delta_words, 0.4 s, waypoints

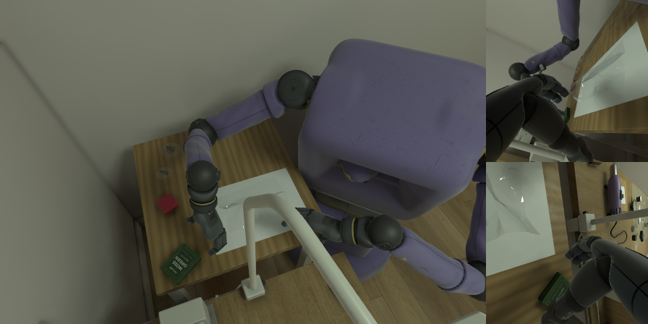R -142 772 332, -54 84 -3, 63 37 -68, 83, tips 17 -11 104, 26 92 107, 7 92 107. L 119 753 320, -53 84 -11, 73 38 -57, 83, tips 17 11 104, 26 -92 107, 7 -92 107. Camera 849, -4 81 59, 100 4 0

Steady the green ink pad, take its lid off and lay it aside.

R left 46 down 17 near 40 tipnear 1 ccw 4 tipright 20t500500500i500500500m500500500 L left 147 down 31 near 11 tipnear 24 cw 6 tipleft 9
